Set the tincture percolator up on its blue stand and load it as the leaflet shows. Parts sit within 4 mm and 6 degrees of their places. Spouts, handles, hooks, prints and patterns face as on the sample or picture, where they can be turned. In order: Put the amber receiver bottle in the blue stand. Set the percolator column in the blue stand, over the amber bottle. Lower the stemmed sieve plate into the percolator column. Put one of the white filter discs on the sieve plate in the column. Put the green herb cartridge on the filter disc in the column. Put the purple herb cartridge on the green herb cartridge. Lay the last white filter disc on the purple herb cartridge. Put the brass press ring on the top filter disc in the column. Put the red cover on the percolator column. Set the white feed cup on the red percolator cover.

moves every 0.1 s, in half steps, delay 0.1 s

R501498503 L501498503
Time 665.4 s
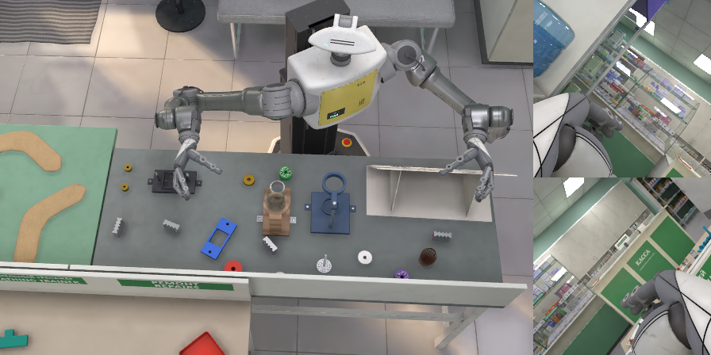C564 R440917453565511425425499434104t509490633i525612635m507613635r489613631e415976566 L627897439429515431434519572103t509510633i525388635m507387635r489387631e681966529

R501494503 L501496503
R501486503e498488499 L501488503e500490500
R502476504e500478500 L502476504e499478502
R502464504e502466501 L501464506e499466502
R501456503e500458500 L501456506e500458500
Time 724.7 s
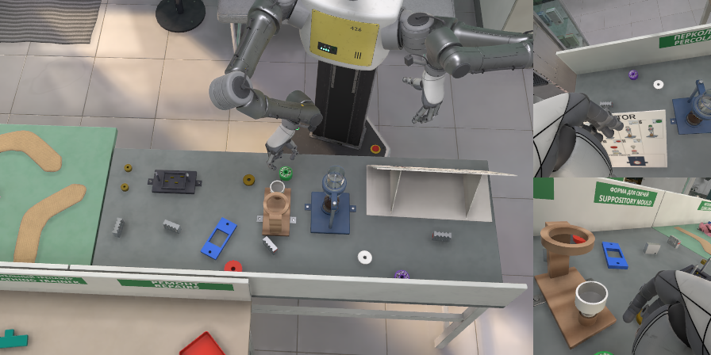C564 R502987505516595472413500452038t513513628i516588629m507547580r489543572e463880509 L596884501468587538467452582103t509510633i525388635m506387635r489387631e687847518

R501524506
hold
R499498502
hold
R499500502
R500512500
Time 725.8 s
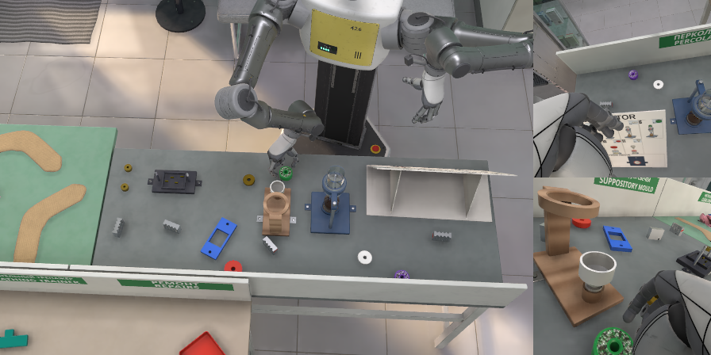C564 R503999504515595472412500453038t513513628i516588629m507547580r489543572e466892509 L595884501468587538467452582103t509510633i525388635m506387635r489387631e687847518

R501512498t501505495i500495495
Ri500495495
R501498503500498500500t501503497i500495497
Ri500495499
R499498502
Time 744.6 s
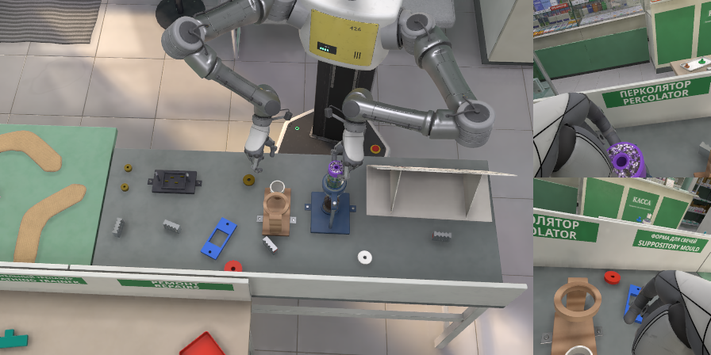C564 R487958490526595482441500419034t514516625i516585626m507547580r489543571e430851538 L542932470464593491475500597028t514481623i517420623m507452568r489454560e632867470

hold
L502508501
L502518501
L501522503
L501518503t501494499i501505499
L501512503t500498500i500502500
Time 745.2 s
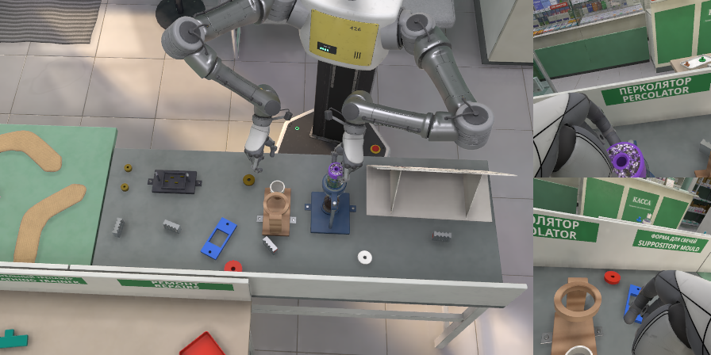C564 R487958490526595482441500419034t514516625i516585626m507547580r489543571e430851538 L542936470464593491475500597028t514481623i517420623m507452568r489454560e632869470

Lt500500501i500499500
Lt500501501
L501498503498498499500t500501501
Lt500501502i500499500
Lt499503504i500497502
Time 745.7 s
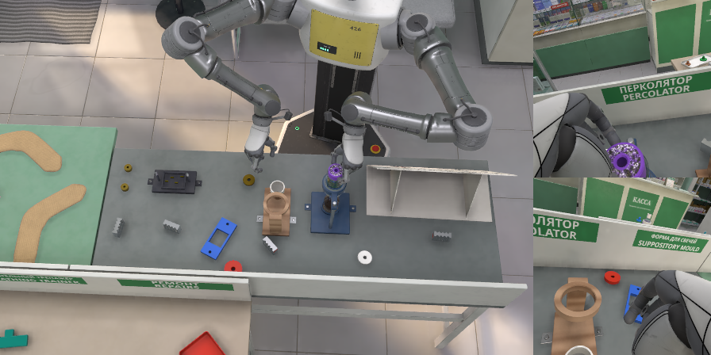C564 R487958490526595481441500419034t514516625i516585626m507547580r489543571e430851538 L542937470465593490474500597031t514482624i517419623m507452568r489454560e631870470

hold
Lt500501501i500497503m500501504r500501503
Lt500500498m500501506r500502506
Lm500500506r500503507
L502494501m500500507r500502507
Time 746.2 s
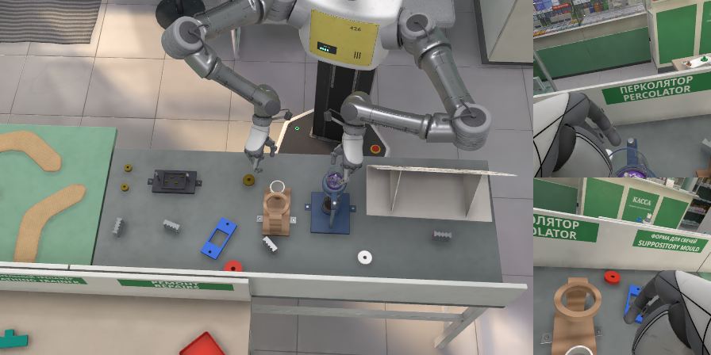C564 R487958490526595481441500419034t514516625i516585626m507547580r489543571e430851538 L542937470465593490474501597034t514484627i517414627m507453573r489455565e631870469

L502480501m500500506
L503466502t500502502i500498502r500500503
L511464497500502500500
L522468490500504500500
L547480477500506500500m500500501
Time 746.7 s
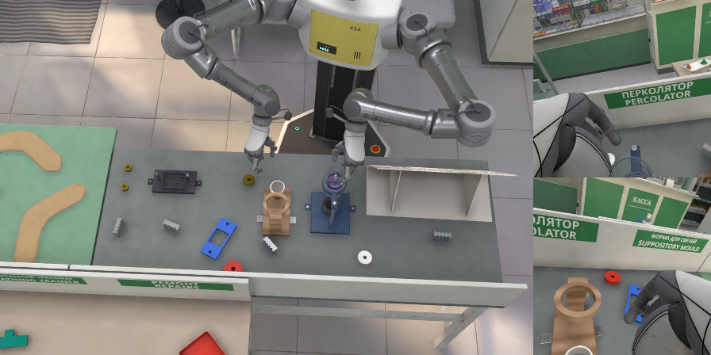C564 R487958490526595481441500419034t514516625i516585626m507547580r489543571e430851538 L544931469465593490475501597037t513486627i516412629m507453579r489457571e633866471

L565494463500506500500
L575516450502508501500
L575536440500510500500e596508546
L563556433500510500500
L547570432500510500500
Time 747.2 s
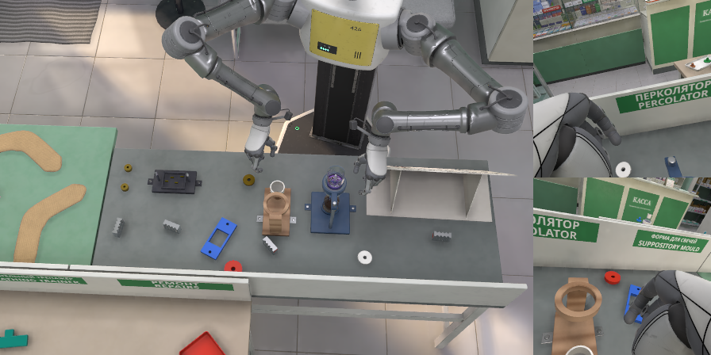C564 R488958490526595481441500419034t514516625i516585626m507547580r489543571e430851538 L560935457464593493482500598037t513486628i517412629m507453580r489457571e655865480

L534582434500510500500
L527586434498510499500
L524586435498508499500
L524586435500510500500
L525584433500510500500
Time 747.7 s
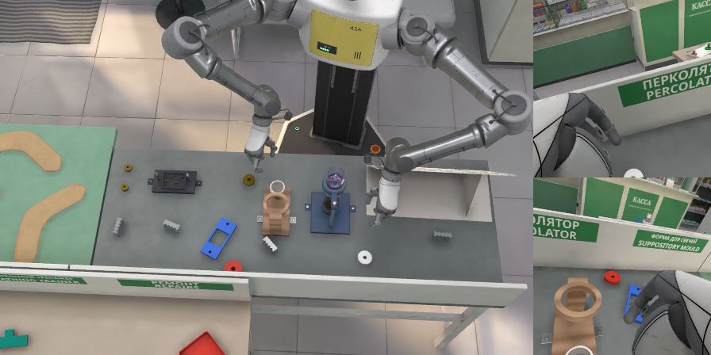C564 R487958490525595482441500419034t514516625i516585626m507547580r489543571e430851538 L569956440465594497491500600037t513486628i517412629m507453580r489457571e664874484

L526582431500510500500
L522586438498510499500e480540483
L513594449498510499500e468546480
L499598467497510501500
L490598482499508502500
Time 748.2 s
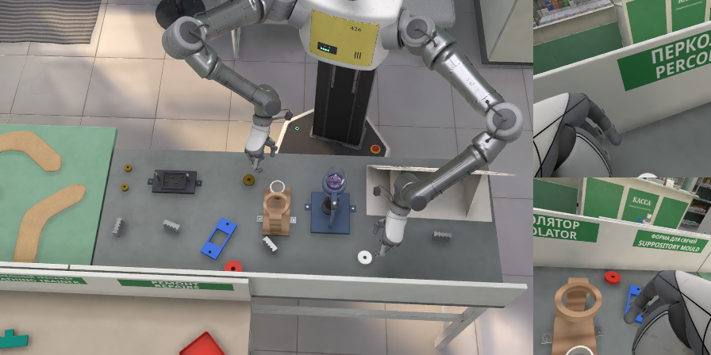C564 R488958490525595481441500419034t514516625i516585626m507547580r489543571e430851538 L575979424466594501501499600037t513486628i517412629m507453580r489457571e661885481

L487582494500506500500
L486558500498504499500
L489530503
hold
L498498503500500500500
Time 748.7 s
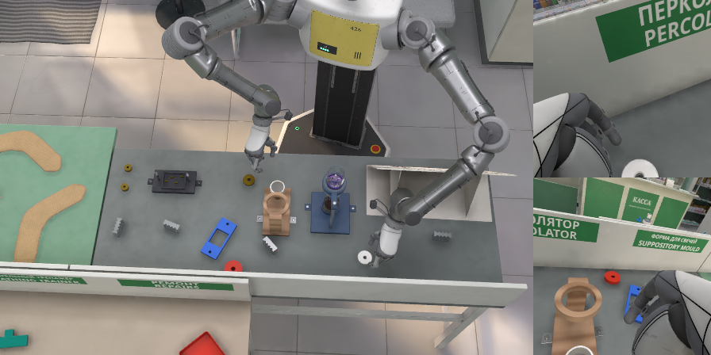C564 R488958490525595482441500419034t514516625i516585626m507547580r489543571e430851538 L573995422466594502506500600037t513486628i517412629m507453580r489457571e655896479

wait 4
L498498503
hold
L498498503
hold
hold
hold
L496510502
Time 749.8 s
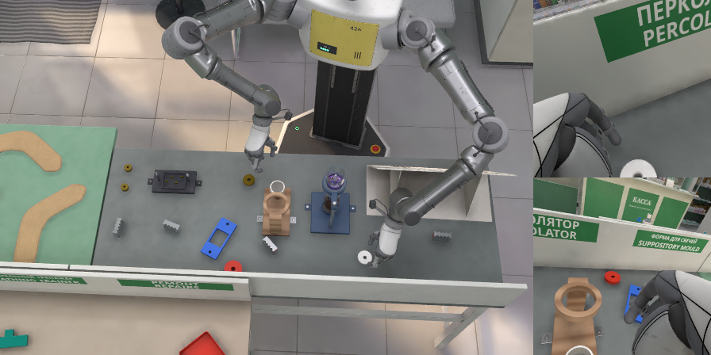C564 R488958490525595482441500419034t514516625i516585626m507547580r489543571e430851538 L572995422466594502506499600037t513486628i517412629m507453580r489457571e654897479

L492524502
L487534502499500502500
L486534500
L488530504
L491522504t501498498i500502498
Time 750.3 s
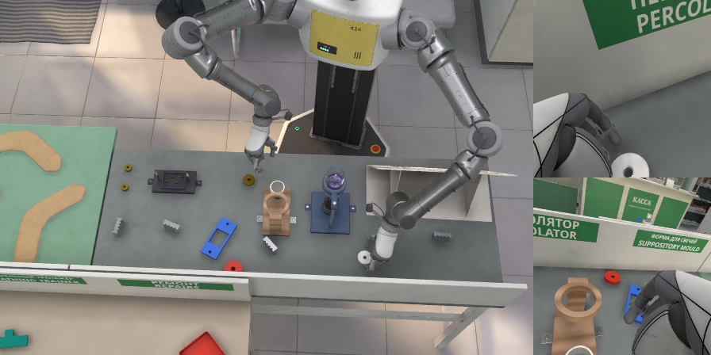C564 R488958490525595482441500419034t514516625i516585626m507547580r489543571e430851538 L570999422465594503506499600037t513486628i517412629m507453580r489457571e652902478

L493510503t501495495i500505495
L498502503
Li500504497
Lt500499499i500504499
L499498502t500499499i500504499
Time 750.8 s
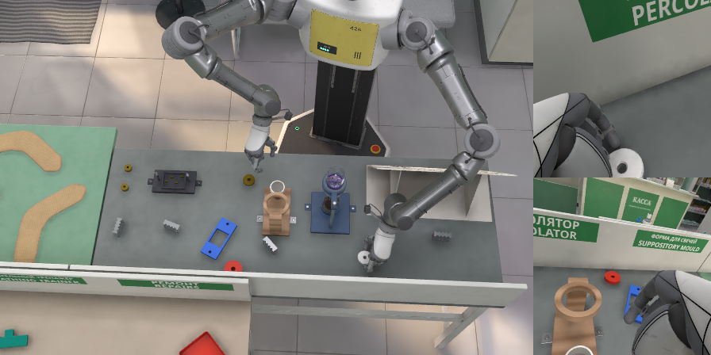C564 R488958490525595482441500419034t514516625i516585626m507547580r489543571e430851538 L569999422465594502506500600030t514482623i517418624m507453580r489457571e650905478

L499498502498498499500t500498499i500505500
Lt501497500i501505500
Lt501496500i501505500
Lt500499500i500501500
Lt500497499i500504498m500500499r500500499
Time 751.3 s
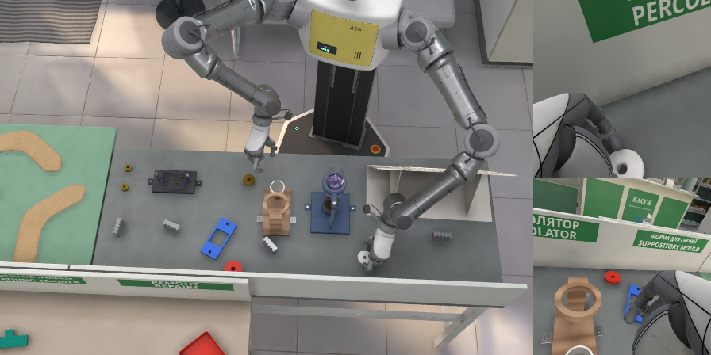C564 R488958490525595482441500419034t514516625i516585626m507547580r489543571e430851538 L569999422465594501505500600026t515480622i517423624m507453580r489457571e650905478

Lt500494499i501507498m500500496r500500497
Lt500492499i501508498
L501496503t500491499m500500496r500500497
L501486503i501509497m500500497r500500497
L498472503t501491498m500500497r500500497
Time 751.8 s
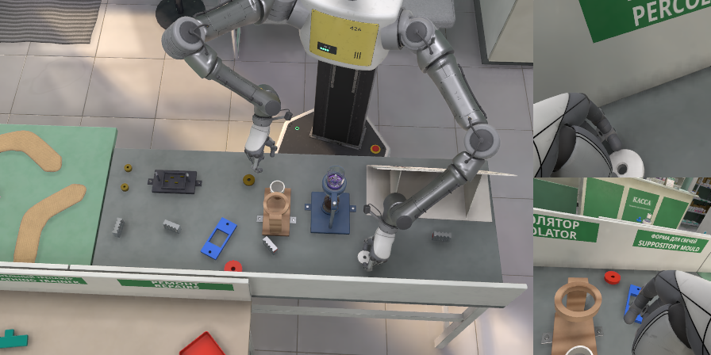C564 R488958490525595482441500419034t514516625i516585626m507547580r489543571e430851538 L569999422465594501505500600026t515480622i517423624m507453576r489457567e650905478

L498448503t501491498m500500497r500499497
L499428506
L495408511t501491498m500500497r500499497e510436495
L489398517
L485392524t501491498m500500497r500499497
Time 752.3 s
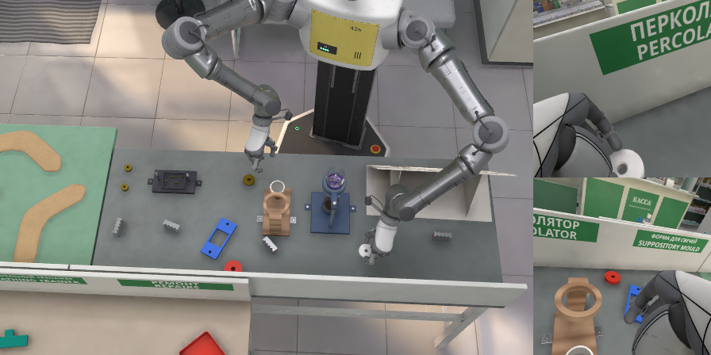C564 R488958490525595482441500419034t514516625i516585626m507547580r489543571e430851538 L568985423465594501505501600026t515480622i517423624m507453571r489455562e655892478

L480394532503500499500
L476396539t501491498m500499498r500499499
L473398544
L470400548500500500500
L470400548
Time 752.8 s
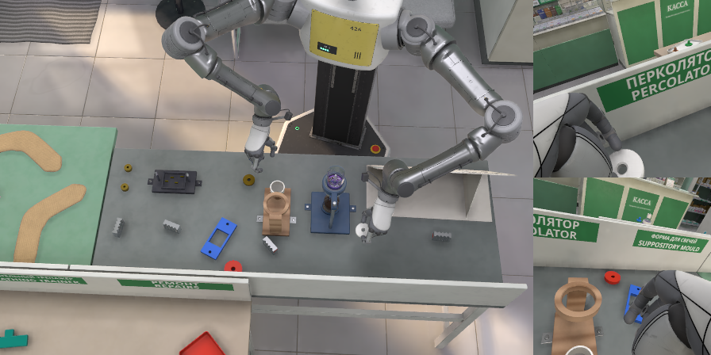C564 R488958490525595482441500419034t514516625i516585626m507547580r489543571e430851538 L562959433465594501504501600026t515480622i517423624m507452568r489454561e658877480

L471402550e490450501
L467404553e490446501
L465410561
L461418570
L457436581
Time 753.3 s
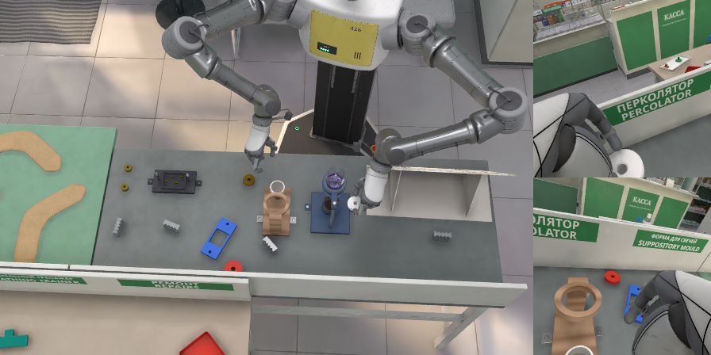C564 R488958490525595482441500419034t514516625i516585626m507547580r489543571e430851538 L555937445465594501504501600026t515480622i517423624m507452568r489454561e657867481

L453452586
L452476588
L457498584502498501500
L469516565
L480520540
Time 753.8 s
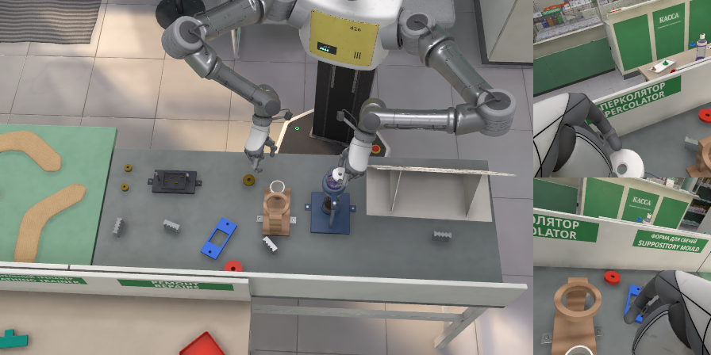C564 R487958490526595482441500419034t514516625i516585626m507547580r489543571e430851538 L543930466465594501503500600026t515480622i517423624m507452568r489454561e646862476

L493514519
hold
hold
L501498503
hold
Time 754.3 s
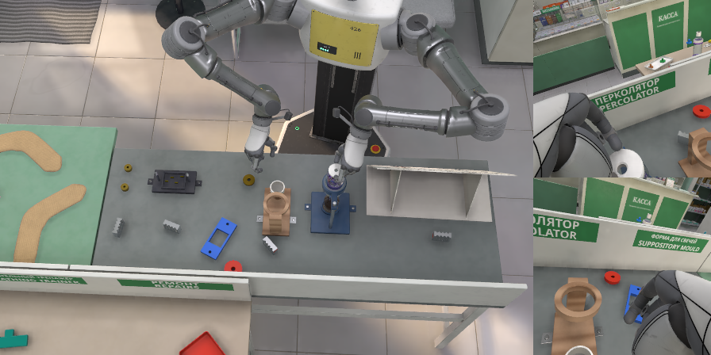C564 R488958490525595481441500419034t514516625i516585626m507547580r489543571e430851538 L542933469465594501503500600026t515480622i517423624m507452568r489454561e642864474

hold
L501508503
L502518504
L502522504
L501520503t501493499i501507498r500499500
Lt500498500i500502500r500499500
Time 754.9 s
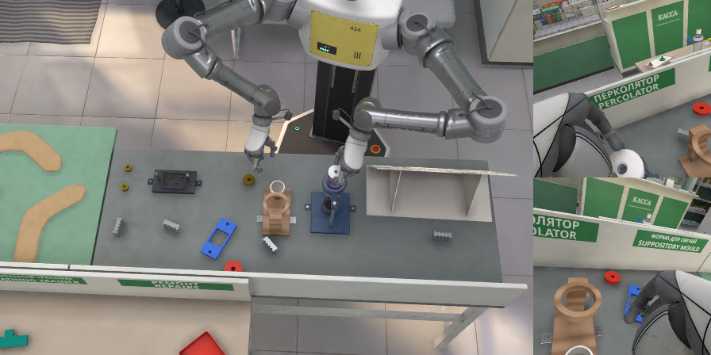C564 R487958490526595482441500419034t514516625i516585626m507547580r489543571e430851538 L542937469465594501503500600026t515480622i517423624m507452568r489454561e641866473

L501504503t500501500i500499500r500501500
Lr500501500
Lt500502500i500498500
Lt499504503i499494500m500501504r500501504
L501498503498498499500t499502502m500502507r500501506
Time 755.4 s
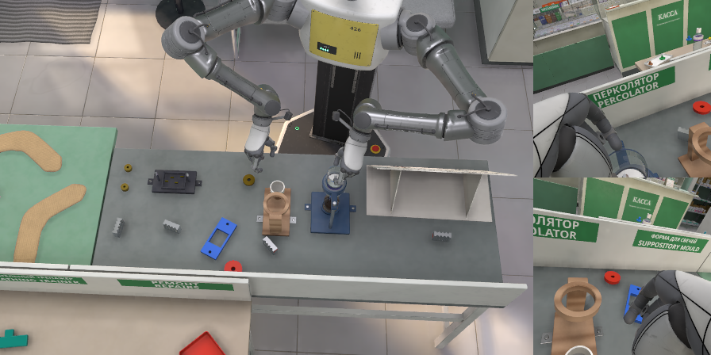C564 R487958490526595481441500419034t514516625i516585626m507547580r489543571e430851538 L542938469465594501503500600028t514482622i517422624m507452568r489455561e641867473

Lt500501501m500502508r500502507
Lm500500506r500501505
hold
L501500503500500500500
R501500503500502500500 L501496503
R496508507500508500500 L502482501e498484503
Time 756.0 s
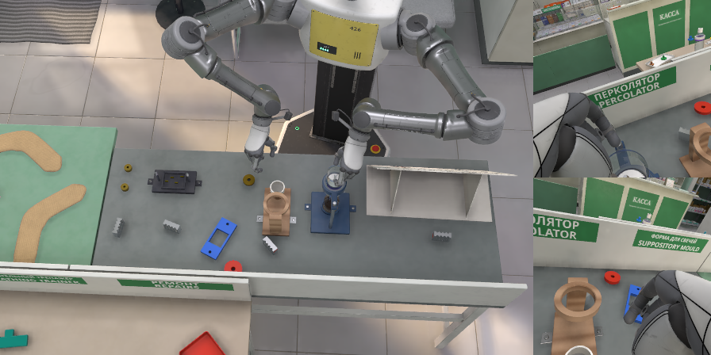C564 R487958490526595482441500419034t514516625i516585626m507547580r489543571e430851538 L542938469465594501502500600031t514482624i516417624m507453578r489457569e640867473

R489518510498514499500 L502468501t499503502i500498502
R482532517498522499500e501534484 L510464499t498507505i500494505m500500501r500500501
R476544523500530500500 L524468496t499506504i500495505m500500502r500500502
R473552525500534500500 L546470486t500501502
R470556526500536500500 L566470480500498500500
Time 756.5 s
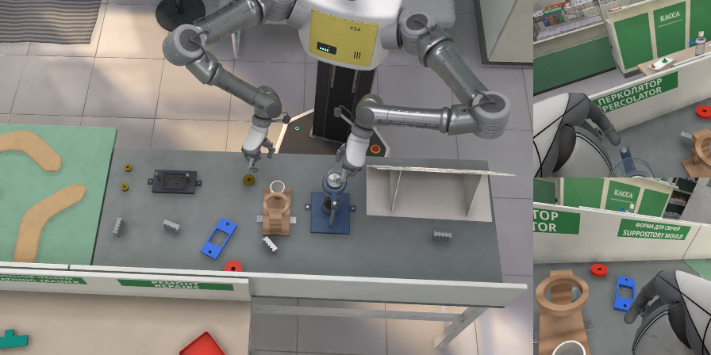C564 R484965493523595477429501429034t514516625i516585626m507547580r489543571e430858535 L544931468465594500502500600040t513489628i516412629m507453579r489457570e644862475

R469558528497536501500 L585472473500496500500
R468560529497536501500 L598474471500494500500
R468562529500536500500 L602476472500492500500
R466564528500538500500 L602478472500490500500
R469568523500536500500e507570493 L601480473500490500500
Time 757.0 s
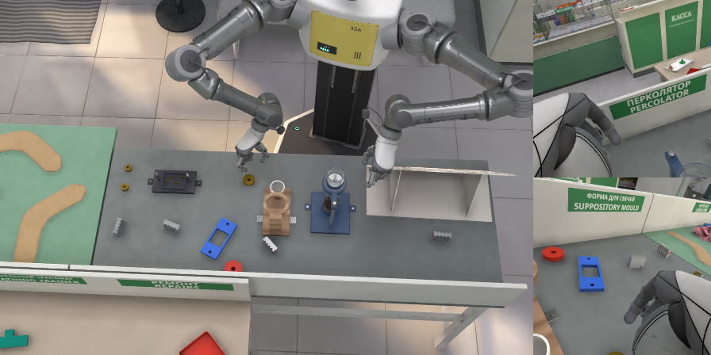C564 R475980499515594470410501456034t514516625i516585626m507547580r489543571e429876533 L566925462465594499498500600038t513487628i516411629m507453580r489457571e668858491

R476568516499532502500 L604482477501488498500
R486556508499526502500 L603484486501486498500
R494540501500518500500 L597486492500484500500
R498522499500510500500 L577490498500486500500
L554494500500490500500
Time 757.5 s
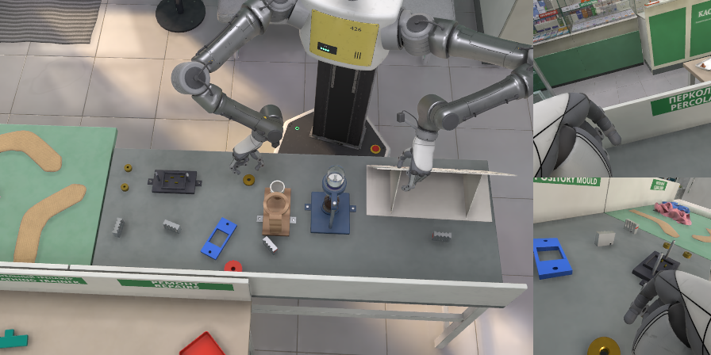C564 R469996502507594467402500480034t514516625i516585626m507547580r489543571e430892531 L593921456465594495487500599038t513487628i516411629m507453580r489457571e687855514

L528496501
hold
hold
hold
R498516496
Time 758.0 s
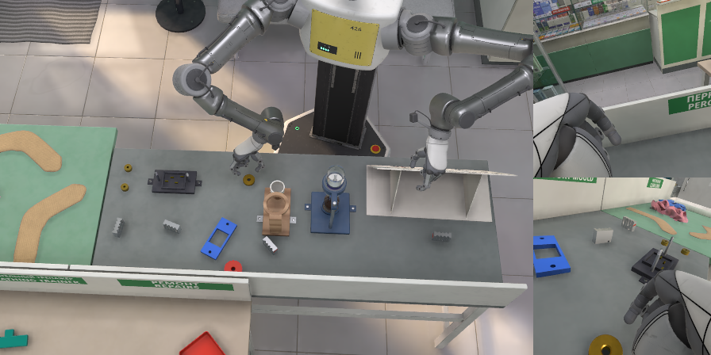C564 R469997501506594467402500482034t514516625i516585626m507547580r489543571e431893531 L600920456466594494482500598038t513487628i516411629m507453580r489457571e691854521

R499534490498498499500
R500540486
R501534487t500501499i500498498
R501522494t501504497i501495498
R501510498i501495498
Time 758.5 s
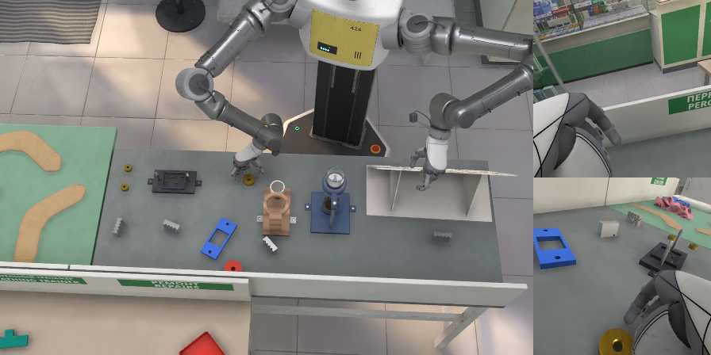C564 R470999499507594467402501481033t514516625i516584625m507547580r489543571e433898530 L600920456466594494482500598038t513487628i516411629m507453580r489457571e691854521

R499502502t501503498i501496499
R499502502i500496500
R499502502t500502500i500495500
R499504502t500503500i500495500
Rt500499500i500499499
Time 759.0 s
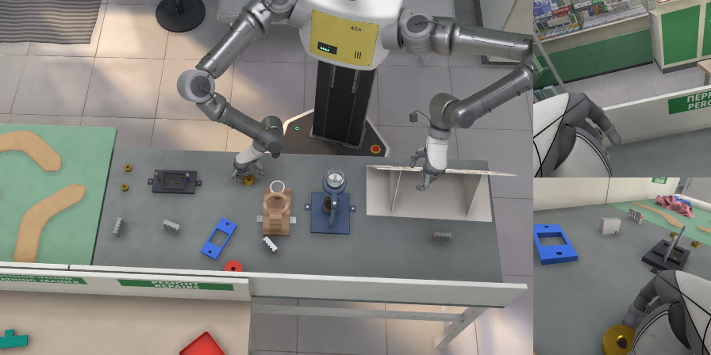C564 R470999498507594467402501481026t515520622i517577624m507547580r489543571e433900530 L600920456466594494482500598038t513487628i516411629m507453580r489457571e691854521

Rt500503500i501497499m500500499r500500499
Rt500506499i501494498m500500496r500500497
Rt500506500
Rt500507499m500500497r500500497
R499500502500498500500t500507499m500500497r500500497
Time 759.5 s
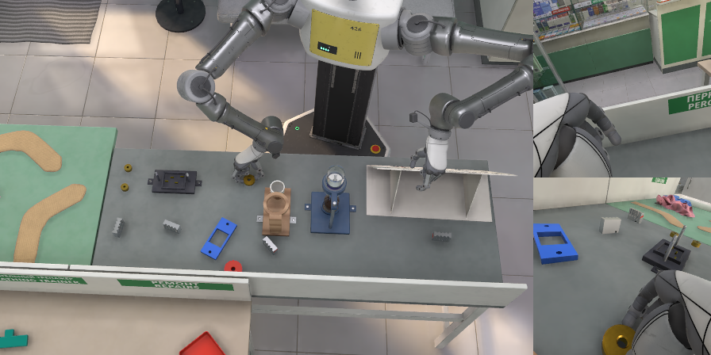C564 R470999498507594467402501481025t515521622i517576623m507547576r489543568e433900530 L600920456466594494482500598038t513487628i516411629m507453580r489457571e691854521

Ri501494499m500500497r500500497
Rm500500497r500501497
Rt500506500m500500497r500501497
hold
Rt500506499m500500497r500501497
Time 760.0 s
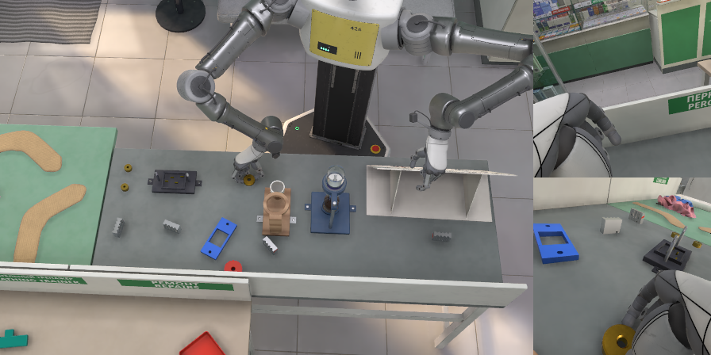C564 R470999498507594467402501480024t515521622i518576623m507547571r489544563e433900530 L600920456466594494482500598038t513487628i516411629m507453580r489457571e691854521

hold
R501498503
R501488503m500501498r500502499
R504474500
R515452495
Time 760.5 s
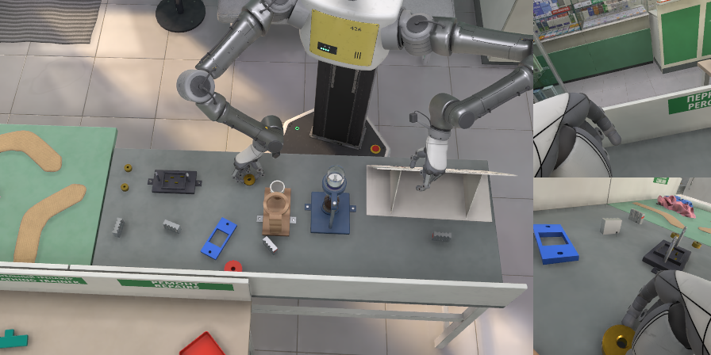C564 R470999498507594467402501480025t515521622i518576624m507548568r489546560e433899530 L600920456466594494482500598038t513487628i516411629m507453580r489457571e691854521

R527436491500498500500
R542420486500496500500
R552412481500496500500
R559408478500494500500e531440470 Le499502494
R560408479500490500500e531438472
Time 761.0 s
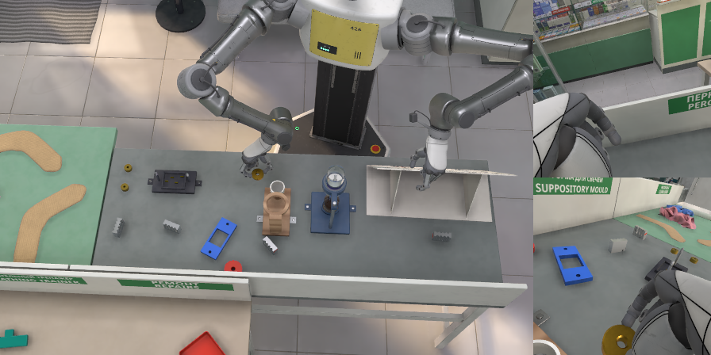C564 R480986494508594467403501478025t515521622i518576624m507548567r489547560e435889526 L600920456466594494482500598038t513487628i516411629m507453580r489457571e691854521

R561408477500488500500e535438474
R559410478500486500500 Le496496495
R559410478500484500500
R559410478498484499500
R560412476498482499500
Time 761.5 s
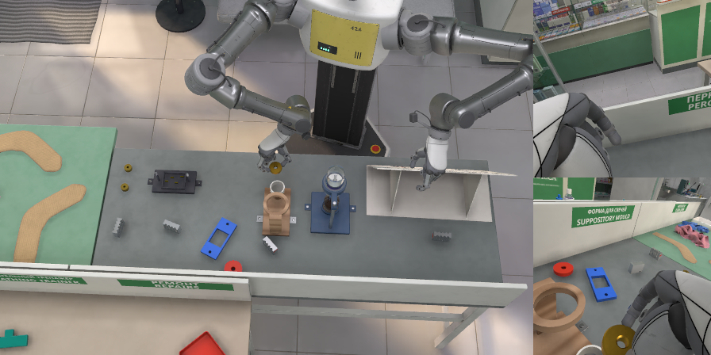C564 R496963488511594468406500466025t515521622i518576624m507548567r489547560e444872520 L600920456466594494482500598038t513487628i516411629m507453580r489457571e690854521

R561412474500478500500
R564414473500476500500
R568416474500474500500
R572422472499472497500
R578432469499470497500
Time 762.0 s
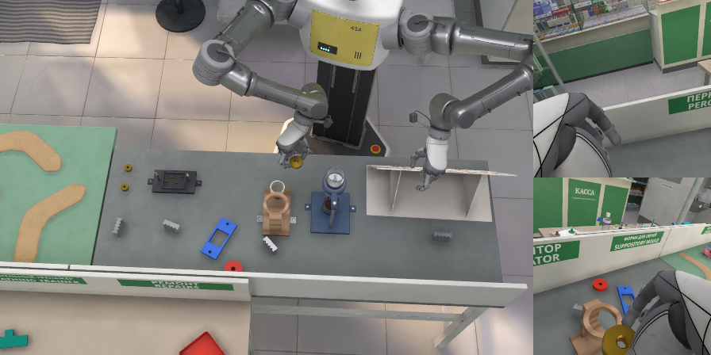C564 R513941481517594472415500448025t515521622i518576624m507548567r489547560e452856519 L600920456466594494482500598038t513487628i516411629m507453580r489457571e690854521

R585448466498468499500
R590462462498468499500
R589482463500468500500
R581500468501470498500
R558514479499476497500
